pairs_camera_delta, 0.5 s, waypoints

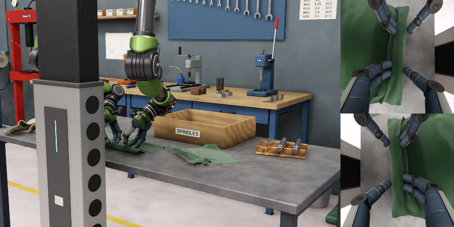R -167 128 1738, -47 85 23, 58 11 81, 23, tips 0 -21 146, 12 20 146, -12 20 147. L -247 117 1800, 21 94 -27, -58 -10 -81, 23, tips 0 21 145, 12 -19 147, -12 -20 147. Base. Camera 458, 0 -99 -17

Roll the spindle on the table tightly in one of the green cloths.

R: position x=+0 y=+2 z=+0 rotation rx=+0.2 ry=+0.0 rz=+0.0 grip=-1 thumb thumb_x=+0 thumb_y=-1 thumb_z=-1 index index_x=+0 index_y=+0 index_z=+0 middle middle_x=+0 middle_y=+0 middle_z=+0 | L: position x=+0 y=+3 z=+1 rotation rx=+0.2 ry=+0.0 rz=-0.1 thumb thumb_x=+0 thumb_y=+0 thumb_z=+0 index index_x=+0 index_y=+0 index_z=+0 middle middle_x=+0 middle_y=+0 middle_z=+0 | base forward=+0 left=+0 turn_left=+0.0
